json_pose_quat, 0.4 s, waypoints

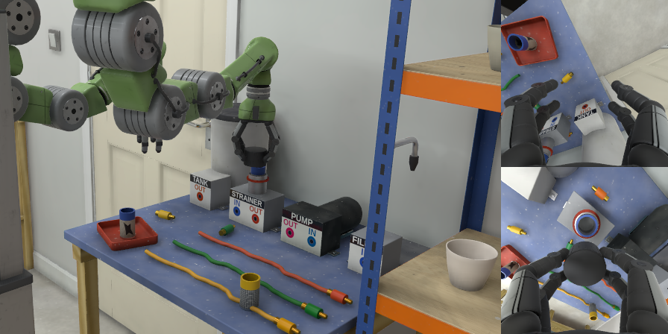R 621 -28 207, -1 -1 -100, 60 -80 0, 43, tips 18 -29 146, 18 30 146, -18 29 146, -18 -28 146. L 499 252 199, 0 0 -100, 50 86 0, 80, tips 19 48 147, 18 -48 147, -18 -48 146, -18 48 146. Base. Camera -540 -1066 667, 71 64 -30, 68 -73 4
{"right": {"position": [0.621, -0.028, 0.207], "rotation": [0.002, 0.948, 0.318, -0.007], "gripper": 0.043, "thumb": [0.018, -0.029, 0.146], "index": [0.018, 0.030, 0.146], "middle": [-0.018, 0.029, 0.146], "ring": [-0.018, -0.028, 0.146]}, "left": {"position": [0.499, 0.252, 0.199], "rotation": [0.001, 0.262, 0.965, -0.001], "gripper": 0.080, "thumb": [0.019, 0.048, 0.147], "index": [0.018, -0.048, 0.147], "middle": [-0.018, -0.048, 0.146], "ring": [-0.018, 0.048, 0.146]}, "base": [0.000, 0.000, 0.000]}

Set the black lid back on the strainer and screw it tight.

{"right": {"position": [0.663, -0.001, 0.206], "rotation": [0.001, 0.910, 0.414, 0.001], "gripper": 0.029, "thumb": [0.017, -0.009, 0.140], "index": [0.023, 0.001, 0.137], "middle": [-0.013, -0.001, 0.134], "ring": [-0.013, 0.000, 0.136]}, "left": {"position": [0.499, 0.252, 0.200], "rotation": [0.000, 0.263, 0.965, 0.001], "middle": [-0.018, -0.048, 0.147], "ring": [-0.018, 0.049, 0.147]}}
